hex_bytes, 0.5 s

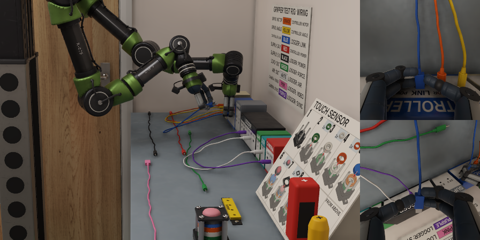R 108 395 1830, 51 83 23, 8 -31 95, 9, tips 0 -16 128, 12 10 130, -12 12 131. L 197 484 2078, -6 100 -2, 2 2 100, 9, tips 0 14 128, 12 -11 131, -12 -13 131. Base. Camera 527, 0 23 97, 100 -1 0

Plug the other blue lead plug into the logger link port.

7FD801806800800800FFF80080080080080080080080080087B7F181C800800800FFF8008008008008008008008008008068017FF
